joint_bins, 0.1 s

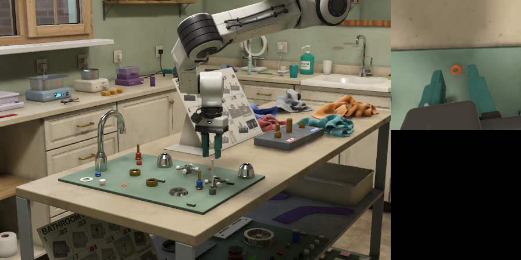R joints -43 81 124 111 -68 -62 22, 659 -61 58, 0 -1 -100, -99 14 0, 31. Torso joints 581. Base. Camera 234 1588 529, 27 -94 -23, -96 -28 0

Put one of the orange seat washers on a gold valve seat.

128 126 129 125 129 129 130 83 128 128 128 128
